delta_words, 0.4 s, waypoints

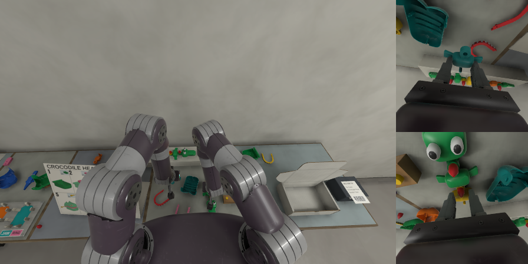R 67 850 336, -2 91 41, -100 -1 -3, 33. L -137 789 367, 0 90 44, -100 1 -1, 44. Base. Head -2 49. Camera 892, 0 76 65, 100 0 0

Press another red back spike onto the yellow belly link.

R right 30 up 40 away 9 cw 1 L right 0 close 10 B500500500
